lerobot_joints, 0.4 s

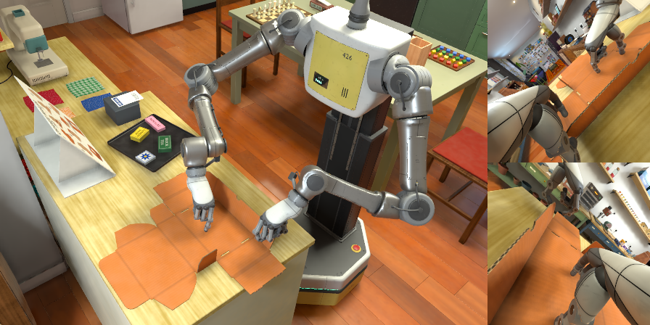R joints 54 35 -66 91 60 -47 -10, 677 -34 17, 15 -4 -99, 32 95 1, 55, tips 11 1 133, 13 99 135, 7 47 78, -11 44 70. L joints 19 36 -40 120 7 -75 42, 588 187 47, 16 5 -99, -96 22 -15, 26, tips 15 -21 123, 17 -80 124, 7 -47 80, -11 -43 72. Torso joints 788. Camera 1231 710 1096, -52 -53 -67, -74 68 4
{"right_j1.pos": 53.8, "right_j2.pos": 34.8, "right_j3.pos": -66.0, "right_j4.pos": 91.1, "right_j5.pos": 60.2, "right_j6.pos": -46.5, "right_j7.pos": -9.7, "right_grip.pos": 53, "right_thumb_x.pos": 10.6, "right_thumb_y.pos": 1.2, "right_thumb_z.pos": 133.3, "right_index_x.pos": 12.7, "right_index_y.pos": 98.6, "right_index_z.pos": 134.7, "right_middle_x.pos": 6.6, "right_middle_y.pos": 46.8, "right_middle_z.pos": 78.1, "right_ring_x.pos": -10.7, "right_ring_y.pos": 43.9, "right_ring_z.pos": 70.1, "left_j1.pos": 18.9, "left_j2.pos": 35.6, "left_j3.pos": -40.0, "left_j4.pos": 120.2, "left_j5.pos": 7.2, "left_j6.pos": -75.0, "left_j7.pos": 41.9, "left_grip.pos": 25, "left_thumb_x.pos": 14.8, "left_thumb_y.pos": -20.9, "left_thumb_z.pos": 122.7, "left_index_x.pos": 16.6, "left_index_y.pos": -80.0, "left_index_z.pos": 123.6, "left_middle_x.pos": 6.6, "left_middle_y.pos": -46.9, "left_middle_z.pos": 80.4, "left_ring_x.pos": -11.0, "left_ring_y.pos": -43.4, "left_ring_z.pos": 71.7, "t1.pos": 788.4}

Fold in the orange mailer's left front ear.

{"right_j1.pos": 53.2, "right_j2.pos": 34.1, "right_j3.pos": -66.8, "right_j4.pos": 89.1, "right_j5.pos": 61.6, "right_j6.pos": -45.6, "right_j7.pos": -11.8, "right_grip.pos": 51, "right_thumb_x.pos": 10.8, "right_thumb_y.pos": 3.7, "right_thumb_z.pos": 133.8, "right_index_x.pos": 15.7, "right_index_y.pos": 98.3, "right_index_z.pos": 135.4, "right_middle_x.pos": 6.6, "right_middle_y.pos": 46.8, "right_middle_z.pos": 78.2, "right_ring_x.pos": -10.7, "right_ring_y.pos": 43.9, "right_ring_z.pos": 70.2, "left_j1.pos": 18.9, "left_j2.pos": 35.0, "left_j3.pos": -40.6, "left_j4.pos": 118.6, "left_j5.pos": 6.8, "left_j6.pos": -74.1, "left_j7.pos": 41.7, "left_grip.pos": 25, "left_thumb_x.pos": 15.1, "left_thumb_y.pos": -20.7, "left_thumb_z.pos": 122.0, "left_index_x.pos": 16.8, "left_index_y.pos": -80.7, "left_index_z.pos": 123.4, "left_middle_x.pos": 6.6, "left_middle_y.pos": -47.0, "left_middle_z.pos": 80.6, "left_ring_x.pos": -11.0, "left_ring_y.pos": -43.3, "left_ring_z.pos": 71.8, "t1.pos": 787.2}
